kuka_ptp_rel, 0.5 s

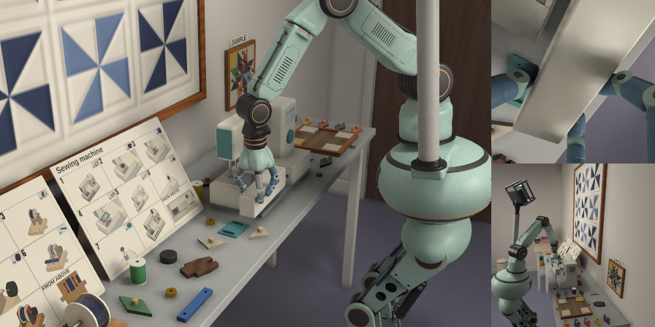R joints -46 40 102 -11 38 -125, 324 349 89, -4 -7 -100, -100 0 4, 47, tips 0 -41 147, 22 16 144, -21 16 144. Torso joints 285. Base. Camera -307 1695 817, 41 -82 -39, -89 -45 0

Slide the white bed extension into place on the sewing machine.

PTP_REL {A1 2.26, A2 1.57, A3 1.37, A4 1.59, A5 -4.43, A6 -2.97}
GRIP(31.7)
